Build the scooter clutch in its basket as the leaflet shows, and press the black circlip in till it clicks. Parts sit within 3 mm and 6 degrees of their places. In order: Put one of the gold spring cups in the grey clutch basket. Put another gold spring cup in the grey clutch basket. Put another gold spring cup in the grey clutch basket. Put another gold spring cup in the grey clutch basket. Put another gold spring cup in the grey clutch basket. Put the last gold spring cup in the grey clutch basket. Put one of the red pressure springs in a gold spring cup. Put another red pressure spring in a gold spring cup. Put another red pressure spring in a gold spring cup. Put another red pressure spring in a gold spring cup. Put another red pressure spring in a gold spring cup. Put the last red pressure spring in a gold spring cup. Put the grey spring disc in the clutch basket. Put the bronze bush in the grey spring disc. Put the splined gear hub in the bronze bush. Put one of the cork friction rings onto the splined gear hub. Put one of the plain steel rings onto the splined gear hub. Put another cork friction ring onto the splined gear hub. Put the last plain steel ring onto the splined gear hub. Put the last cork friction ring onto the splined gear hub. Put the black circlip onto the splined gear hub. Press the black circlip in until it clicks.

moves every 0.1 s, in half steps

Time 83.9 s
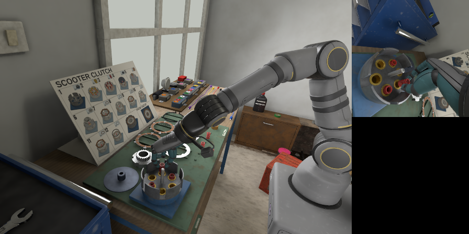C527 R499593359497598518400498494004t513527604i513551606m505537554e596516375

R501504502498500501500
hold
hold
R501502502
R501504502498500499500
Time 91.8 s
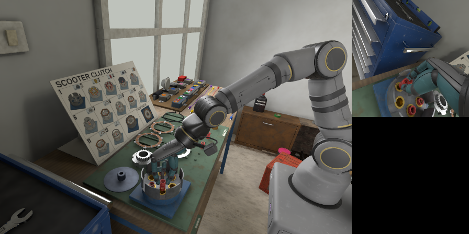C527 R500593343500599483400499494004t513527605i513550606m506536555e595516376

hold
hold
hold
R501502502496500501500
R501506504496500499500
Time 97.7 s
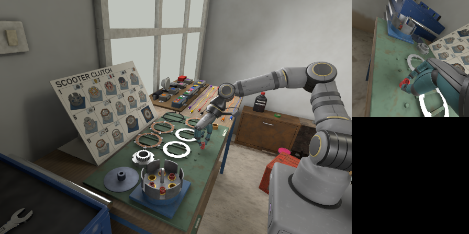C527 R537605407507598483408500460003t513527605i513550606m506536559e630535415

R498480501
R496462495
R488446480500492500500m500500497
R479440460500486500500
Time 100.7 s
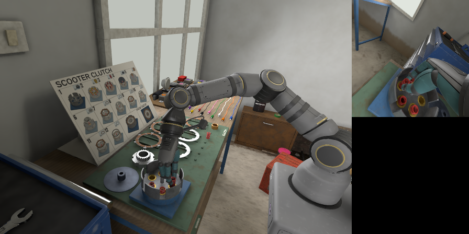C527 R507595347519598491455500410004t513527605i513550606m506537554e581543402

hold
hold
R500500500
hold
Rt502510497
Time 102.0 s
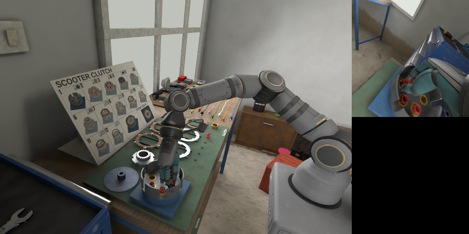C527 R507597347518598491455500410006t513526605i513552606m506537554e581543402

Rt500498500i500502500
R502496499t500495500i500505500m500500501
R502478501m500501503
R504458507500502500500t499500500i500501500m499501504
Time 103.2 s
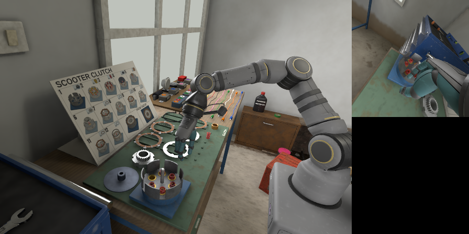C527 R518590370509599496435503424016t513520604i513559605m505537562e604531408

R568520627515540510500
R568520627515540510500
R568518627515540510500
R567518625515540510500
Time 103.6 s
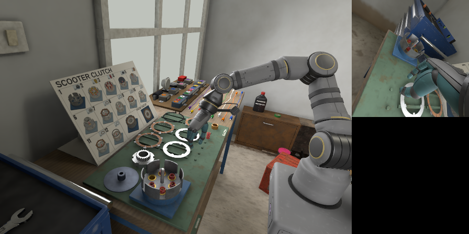C527 R528593390503600502420504441016t513520604i513559605m505537562e622527408

R567518625515540510500
R567520625515540510500
R565520623513540511500
R564518619513540511500
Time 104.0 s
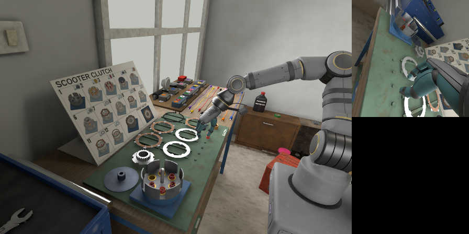C527 R538596409498599510409502460016t513520604i513559605m505537562e635525404

R556516605513534509500
R544512583510526508500
R527508555507516504500
hold
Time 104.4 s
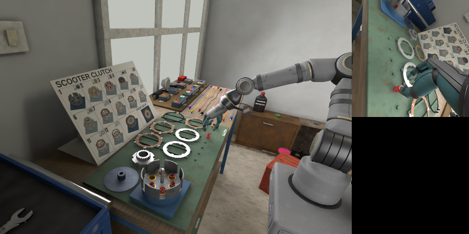C527 R546598424495599516403500475016t513520604i513559605m505537562e642525401

hold
hold
hold
hold
R497512503
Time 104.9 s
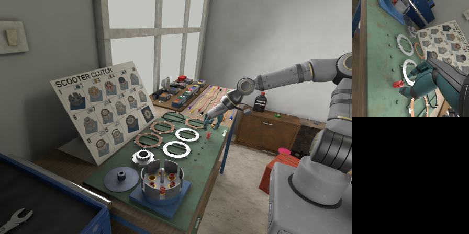C527 R547598425496598517403500476016t513520604i513559605m505537562e642525401

R495522504
R495532504
R497532503t500503500i500499500
R498528501t500505500i500496500
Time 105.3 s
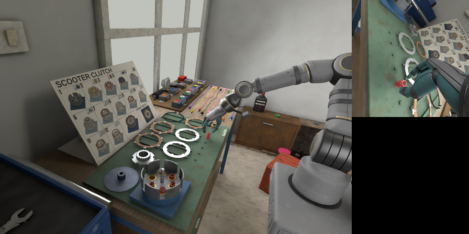C527 R546602426496598517403500476015t513520604i513559605m505537562e641526403

R499520502
Rt500505500i500496500
Rt500504500i500496500
R500502500t500504500i500496500
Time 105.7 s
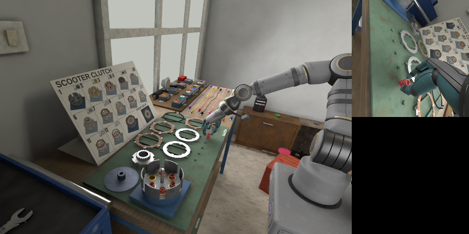C527 R546605426496598517403500476007t513526604i513555605m505537562e640526404

Rt500504500i500496500
Rt499504500i500496500
Rt500502499i500498499
Rt501506498i501495498m500500498
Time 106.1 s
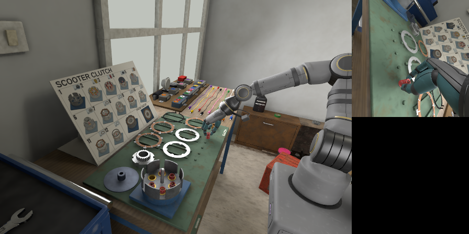C527 R546605426496598517403500476004t513527605i513553606m505537562e640526404

R498496501i501494498m500500497
R498482499t501507498
R495464495m500500497
R487452483500494500500m500500497
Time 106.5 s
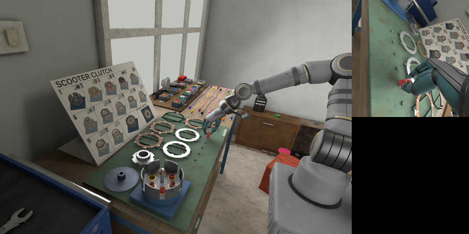C527 R546603426496598517403500476004t513528604i513552605m505537559e640525403

R474446466500486500500i501494498
R455448442500478500500m500500497
R439454421498470501500
R426464404498466501500
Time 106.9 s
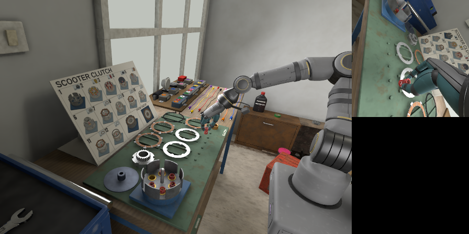C527 R540595418494598517406500467004t513528604i513552605m505537556e639524402

R421474393498462501500
R415478388499460502500
R414480385501460502500
R414482385499460502500e415512521
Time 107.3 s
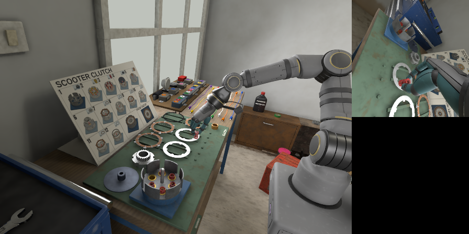C527 R527591401490598515414499448004t513528604i513552605m505537555e628524405

R414482385498460501500e407516517
R414482385498460501500e402520514
R412482385501460502500
R414482385501460502500
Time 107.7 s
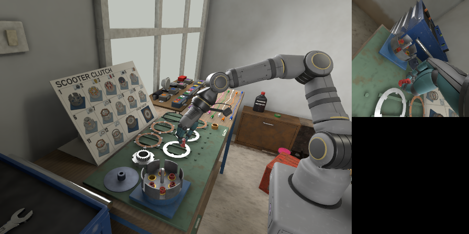C527 R516588385488599512426499433004t513528604i513552605m505537555e613527407

R414484385499460502500
R415488386499460502500
R418494392499462502500
R430508405500466500500
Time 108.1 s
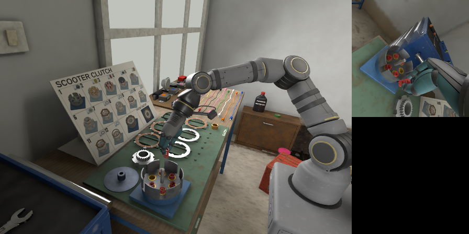C527 R500586365485598508444498417004t513528604i513552605m505537555e595532404

R443522422500472500500
R462538446
R477546469501490502500
R489536484
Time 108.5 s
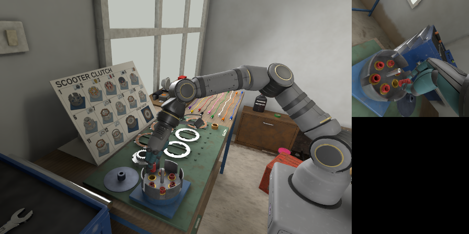C527 R493591355484598507455499411004t513528604i513552605m505537555e584538401

hold
R499508498
hold
hold
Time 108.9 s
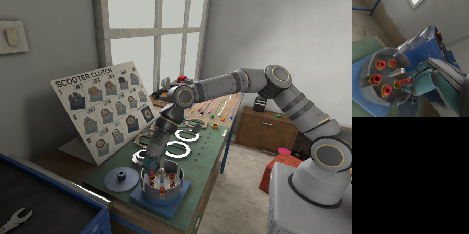C527 R492593354483598507455498411004t513528604i513552605m505537555e583539401

hold
R503502503501500502500
R505506503501500504500
R505510503
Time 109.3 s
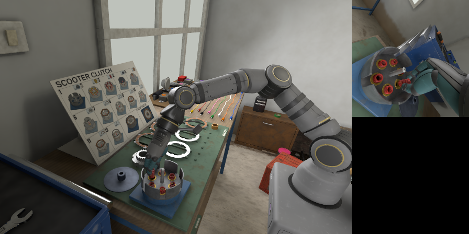C527 R493594354482598507455498411004t513528604i513552605m505537555e584538401

R502510501
R501510502
R501510502
hold
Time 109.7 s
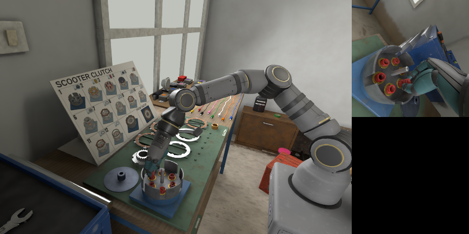C527 R493596354481598507455498411004t513528604i513552605m505537555e584539402

hold
hold
hold
R501504502
R501508502t500505499i500496499m500500499
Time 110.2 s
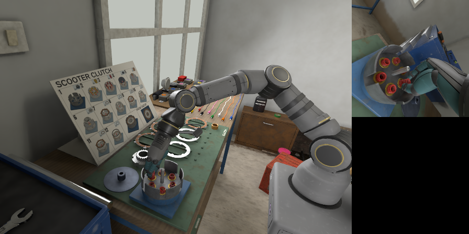C527 R493597354481598507455498411004t513528604i513552605m505537555e584539402

R501508502t500502500i500499500
R500506500t500499500i500501500m500500501
Rt500499500i500501500m500500501
Rt500498500i500502500
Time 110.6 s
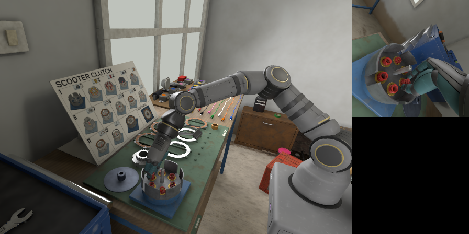C527 R493598354481598507455498411006t513527605i513554605m505537555e584539402

Rt500498500i500502500
R501496502t500498500
R501482502t500497500m500500502
R501466502t500497500
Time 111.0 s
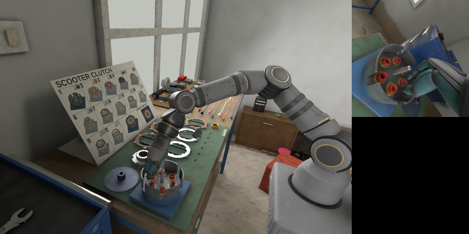C527 R493596354481598507455498411009t513524605i513555605m505537556e584539402

R500452500i500501500
R500448500m500500502
R501444502t500499500
R501446502m500500502
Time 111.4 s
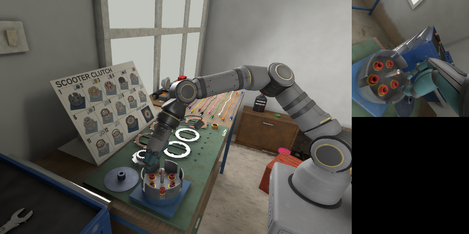C527 R493588354481598507455498411011t513522605i513556605m505537558e585537401

R502460501m500500502
Re502500499
Rm500500502
Rm500500502
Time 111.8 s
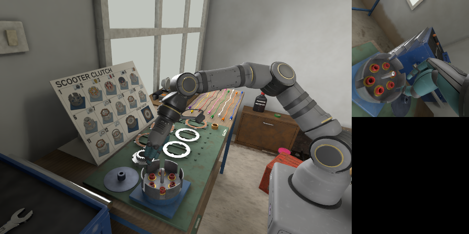C527 R493585354481598507455498411012t513522605i513556605m505537560e585536400

hold
Rm500500502
hold
Rt500496500i500505501m500500504
Rt500487501i501516502m499502517
Rt500476501i504526501m498520536
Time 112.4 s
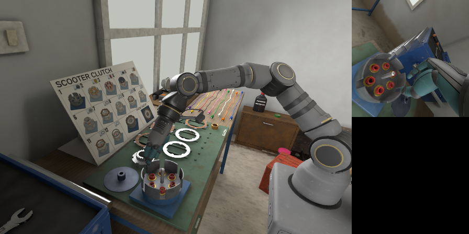C527 R493585354481598507455498411017t513519605i513562606m505536567e585536400

Rt500472499i504526499m498541539
Rt500478497i505518497m501550526
Ri504509498m502534509
Rm502520500
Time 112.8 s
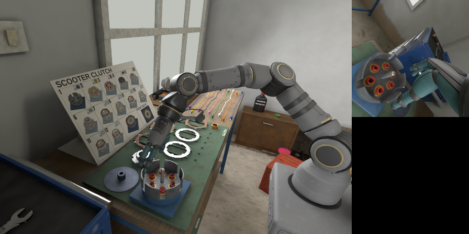C527 R493585354481598507455498411080t513492604i518586605m505582606e585536400

hold
Rt500499500
hold
hold
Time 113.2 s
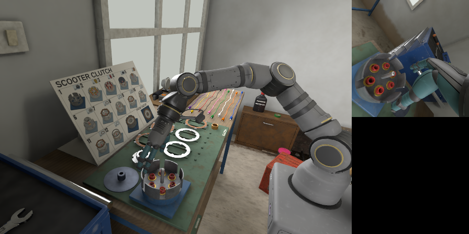C527 R493585354481598507455498411080t513489603i520589604m505589605e585536400

hold
R481510507499510496500t500503501i500495501m500497500
R462522513496522493500t500508501i500489501m500491500
R445532517493532489500t500511501i500486501m500487500
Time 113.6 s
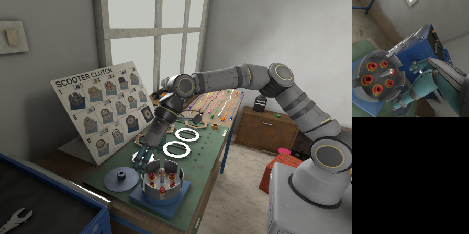C527 R490587355484598507450498413076t513494604i520581605m505584605e584537399

R438538517491536488500t500512500i500488500m500487500
R435540520491540488500t500512500i500489500m500488500
R433540520491540488500t500512500i500489500m500488500
R433540520491542488500t500507500i500495500m500495500
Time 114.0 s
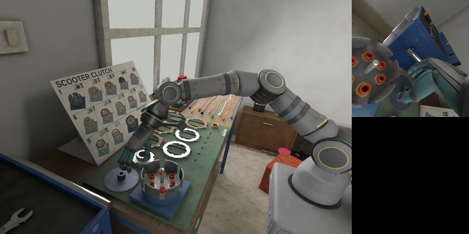C527 R480593358493600504433498426047t513508605i520567606m505569605e576541395

R433540520491540488500t500505500i500496500m500495500
R439538519493538489500t500504500i500498500m500497500
R447534517493532491500t500501500i500499500m500499500
R464522512496522495500t500505500i500497500m500498500
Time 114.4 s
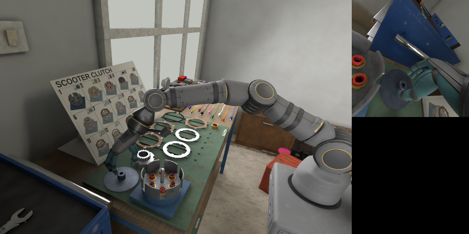C527 R471599361499600501420500441041t513512604i520565606m505566605e569548389

Rt500499500i500499500m500500501
Rt500504500i500497500m500498500
R499500502500502500500t500501500i500501500m500499500
R501500502i500501500
hold
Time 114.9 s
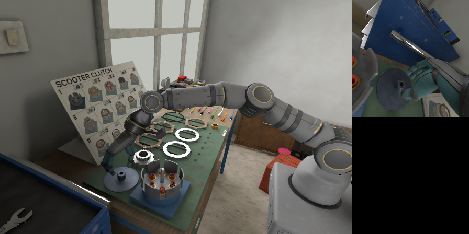C527 R469600361500600500417500444038t513514605i520564606m505565605e567550387

R501502502
R500510500
R500520500
R502528499
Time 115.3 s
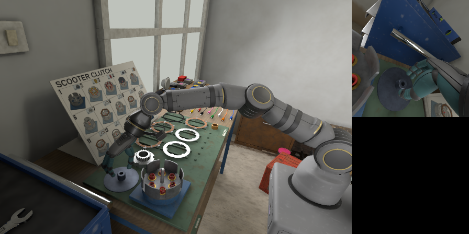C527 R469602361500600500417500444038t513514605i520565606m505565605e567551387

R502530499t500503500i500497500m500497500
R501526502t500508500i500495500m500492500
R501520502t500505500i500495500m500495500
Rt500504500i500494500m500495500
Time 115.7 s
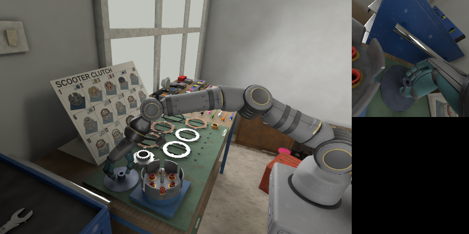C527 R469606361500600500417500444028t513519605i520561606m505559605e567552387

Rt500504500i500494500m500495500
hold
Rt500504500i500494500m500495500
Rt500505500i500494500m500495500
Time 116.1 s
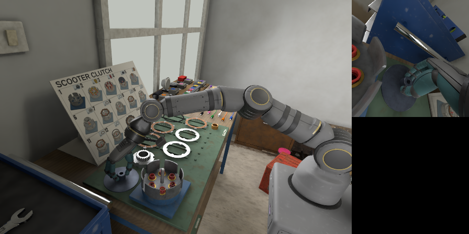C527 R469606361500600500417500444020t513522605i520555606m505554606e567552388

Rt500499500i500499500m500497500
Rt500508498i499496499m500497499
Rt501516495i499493497m500494497
Rt502523492i499490496m500492495
Rt502521493
Rt502521493i498489497m499490496
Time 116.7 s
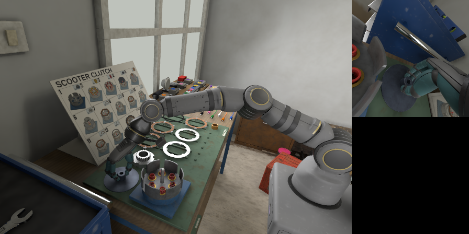C527 R469607361500600500417500444016t513524604i521553605m506553605e567552388

R500498500
hold
R500496500
R502480499
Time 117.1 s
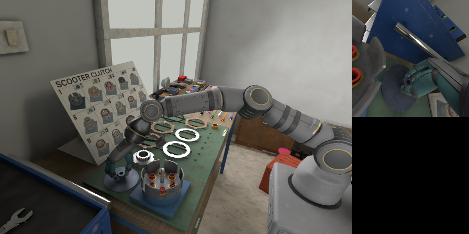C527 R469606361500600500417500444016t513524604i520553606m505552605e566552387

R502460501
R502434501
R502416501
R510408497
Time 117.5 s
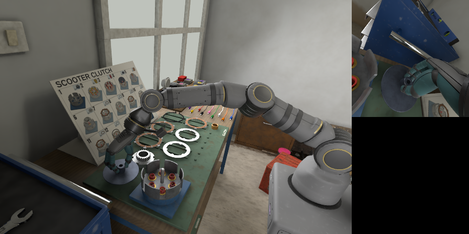C527 R469599361500600500417500444016t513524604i520553606m505552605e567550386

R523412492
R544418486
R565426480e557430528
R588432472
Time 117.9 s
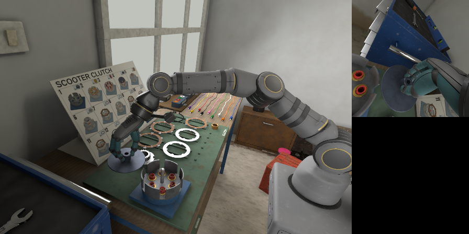C527 R476585359500600500417500444016t513524604i520553606m505552605e572541387

R604440465
R610452464
R606466465
R592490471
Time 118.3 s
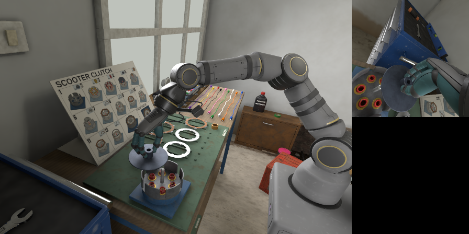C527 R492577353499600500417500444016t513524604i520553606m505552605e586528391

R572510476
R548530485
R527540493
R512534499
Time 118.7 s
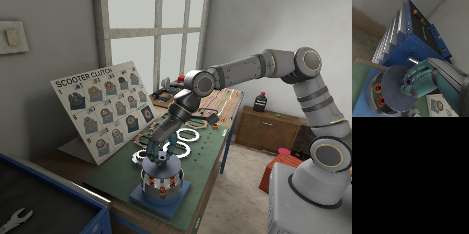C527 R500582350500600500417500444016t513524604i520553606m505552605e593523391

R504520501
hold
hold
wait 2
R501498502496500501500
